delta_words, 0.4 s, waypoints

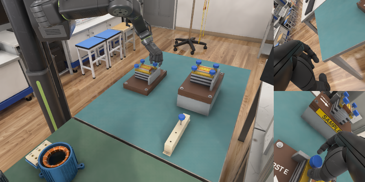R 84 505 958, -6 100 -2, 79 3 -61, 24, tips 13 14 105, 13 65 106, 6 36 59, -8 34 52, -18 33 46. L -46 436 1366, 0 100 0, -96 0 28, 16, tips 14 -20 90, 14 -59 92, 5 -36 62, -8 -34 55, -18 -33 50. Base. Camera 617, -2 58 81, 100 3 0

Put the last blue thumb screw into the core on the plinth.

R up 11 open 1t500500500i500501500m500500503r500500503l500500503 L right 0 close 1t500500500i500501500m500500500r500500500l500500499 B500500500
